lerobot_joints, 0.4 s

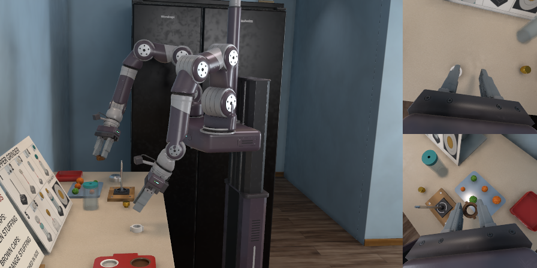R joints 11 14 56 93 94 27 34, 452 -160 1031, 37 39 -84, 71 -70 -1, 34. L joints 31 -3 95 80 129 27 11, 367 282 958, 53 -9 -84, -18 -98 0, 46. Torso joints 869. Base. Camera 608 1653 1456, -31 -93 -18, -95 31 4
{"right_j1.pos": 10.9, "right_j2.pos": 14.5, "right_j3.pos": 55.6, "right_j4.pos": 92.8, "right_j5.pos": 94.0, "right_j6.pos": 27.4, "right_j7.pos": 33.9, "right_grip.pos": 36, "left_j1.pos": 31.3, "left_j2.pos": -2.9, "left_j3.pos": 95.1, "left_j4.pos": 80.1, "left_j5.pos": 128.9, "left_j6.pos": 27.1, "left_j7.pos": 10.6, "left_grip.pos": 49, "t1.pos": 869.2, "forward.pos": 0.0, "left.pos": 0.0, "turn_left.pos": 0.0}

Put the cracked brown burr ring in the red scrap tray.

{"right_j1.pos": 19.1, "right_j2.pos": 27.7, "right_j3.pos": 51.5, "right_j4.pos": 80.3, "right_j5.pos": 92.8, "right_j6.pos": 25.1, "right_j7.pos": 39.9, "right_grip.pos": 24, "left_j1.pos": 40.5, "left_j2.pos": 3.5, "left_j3.pos": 90.4, "left_j4.pos": 84.2, "left_j5.pos": 132.2, "left_j6.pos": 33.8, "left_j7.pos": 3.3, "left_grip.pos": 49, "t1.pos": 866.5, "forward.pos": -0.3, "left.pos": 0.1, "turn_left.pos": 0.0}
